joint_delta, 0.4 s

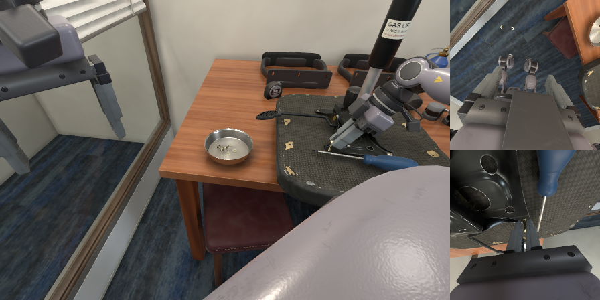R joints 104 107 -108 92 -69 72 116, 325 -561 110, 32 33 -89, -71 70 0, 11. L joints 118 3 -90 76 -63 97 -105, 403 -26 319, 0 0 -100, 0 -100 0, 94. Torso joints 311. Camera 126 -49 492, 60 -44 -67, -59 -81 0

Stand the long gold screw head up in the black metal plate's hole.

R497499494499502491496490 L500499500499500500500500
